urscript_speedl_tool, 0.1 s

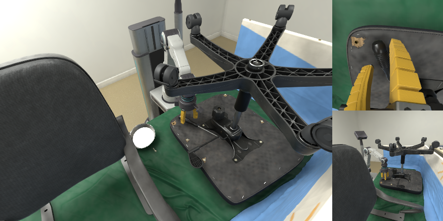R 57 698 579, 0 100 0, 59 0 81, 64. Camera 1549, -6 74 67, 100 9 0

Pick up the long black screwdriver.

speedl(in_tool([0.001, 0.002, 0.024, 0.00, 0.00, 0.00]), a=5)
rq_move(96)
